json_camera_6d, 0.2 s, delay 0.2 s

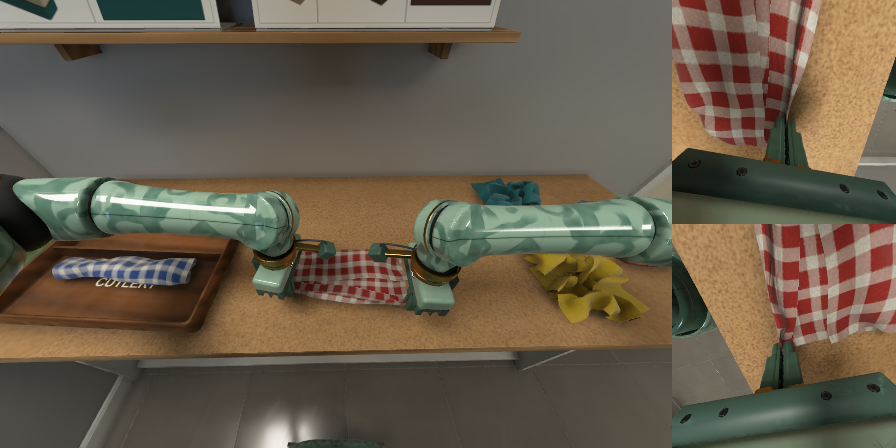R 147 154 439, -1 70 72, 4 -72 70, 2. L -100 137 471, 0 70 72, -20 70 -68, 2. Base. Head 0 46. Camera 1267, 0 -70 -72
{"right": {"position": [0.147, 0.154, 0.439], "rotation": [-0.999, -0.036, 0.021, 0.040, -0.716, 0.696], "gripper": 0.002}, "left": {"position": [-0.100, 0.137, 0.471], "rotation": [0.980, 0.147, -0.136, -0.200, 0.704, -0.682], "gripper": 0.002}, "base": [0.000, 0.000, 0.000], "head": [0.001, 0.799]}

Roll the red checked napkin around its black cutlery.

{"right": {"position": [0.147, 0.153, 0.438], "rotation": [-0.999, -0.036, 0.021, 0.040, -0.719, 0.694], "gripper": 0.003}, "left": {"position": [-0.100, 0.136, 0.464], "rotation": [0.981, 0.140, -0.131, -0.192, 0.700, -0.688], "gripper": 0.003}, "base": [0.000, 0.000, 0.000], "head": [0.001, 0.798]}
